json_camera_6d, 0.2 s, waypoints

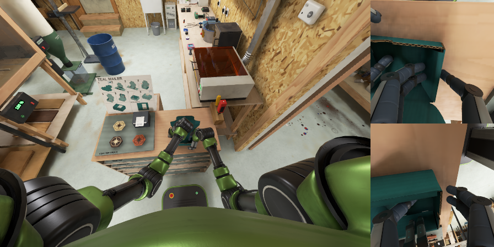R 36 148 916, -36 62 70, 6 76 -65, 57, tips 0 -38 146, 12 36 147, -12 36 147. L -65 104 930, 3 40 92, -100 4 1, 24, tips 0 21 145, 12 -22 146, -12 -18 146. Base. Camera 1761, 0 -53 -85
{"right": {"position": [0.036, 0.148, 0.916], "rotation": [0.931, 0.194, 0.309, 0.058, 0.759, -0.649], "gripper": 0.057, "thumb": [0.000, -0.038, 0.146], "index": [0.012, 0.036, 0.147], "middle": [-0.012, 0.036, 0.147]}, "left": {"position": [-0.065, 0.104, 0.930], "rotation": [0.028, 0.915, -0.403, -0.999, 0.037, 0.014], "gripper": 0.024, "thumb": [0.000, 0.021, 0.145], "index": [0.012, -0.022, 0.146], "middle": [-0.012, -0.018, 0.146]}, "base": [0.000, 0.000, 0.000]}

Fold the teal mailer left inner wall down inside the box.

{"right": {"position": [0.037, 0.155, 0.925], "rotation": [0.934, 0.199, 0.297, 0.059, 0.735, -0.676], "gripper": 0.075, "thumb": [0.000, -0.056, 0.146], "index": [0.012, 0.036, 0.147], "middle": [-0.012, 0.036, 0.146]}, "left": {"position": [-0.065, 0.107, 0.942], "rotation": [0.024, 0.889, -0.457, -1.000, 0.018, -0.018], "gripper": 0.018, "thumb": [0.000, 0.016, 0.144], "index": [0.012, -0.019, 0.146], "middle": [-0.012, -0.014, 0.145]}, "base": [0.000, 0.000, 0.000]}
